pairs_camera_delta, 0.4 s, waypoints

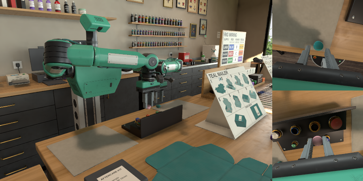R 57 69 873, 1 97 24, -77 16 -62, 27. L 142 63 1165, 1 97 23, -77 16 -62, 41. Base. Camera 1250, -2 -97 -24

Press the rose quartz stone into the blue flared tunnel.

R: position x=+69 y=-1 z=+29 rotation rx=-0.1 ry=+0.1 rz=-0.5 grip=-27 | L: position x=+0 y=+0 z=+0 rotation rx=+0.1 ry=+0.0 rz=+0.0
